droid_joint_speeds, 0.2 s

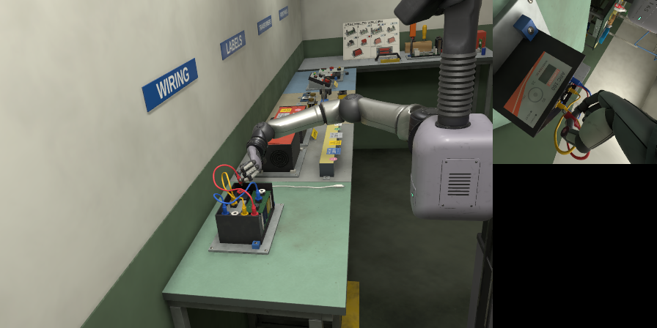R joints 93 52 75 68 -9 -64 -168, 600 -140 980, 68 61 -41, -67 74 0, 0, tips 18 29 91, 15 46 92, 6 38 53, -9 36 47. Torso joints 745. Base. Camera 236 927 1523, 27 -87 -40, -96 -24 -12

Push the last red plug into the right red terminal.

[-0.04, -0.02, -0.01, -0.03, 0.02, 0.00, -0.04, 1.00, 0.000, 0.000, 0.000, 0.000, 0.000, 0.000, 0.000, 0.000, 0.000, 0.000, 0.000, 0.000, 0.000, 0.000, 0.000, 0.00]
